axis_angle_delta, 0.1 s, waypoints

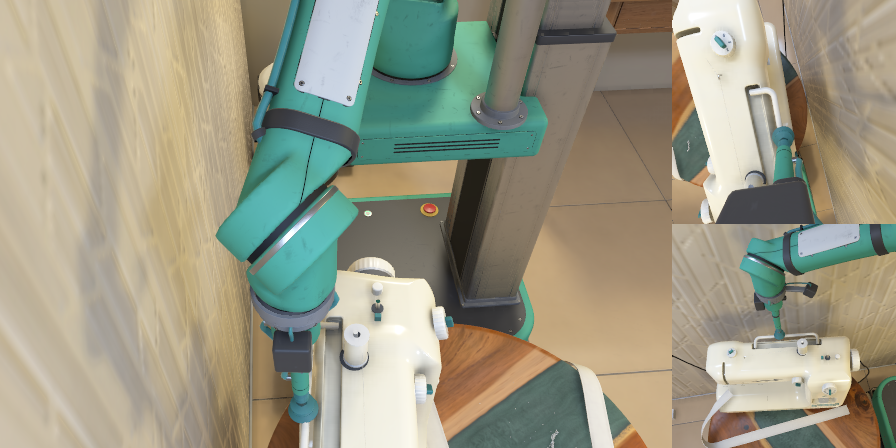R 274 636 290, 0 1 -100, 99 -10 0, 40. Camera 267 944 941, -6 -66 -75, -100 8 1

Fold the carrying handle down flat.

position: 0.3 -0.6 4.0; rotation: -0.67 -0.01 -0.74 0.7
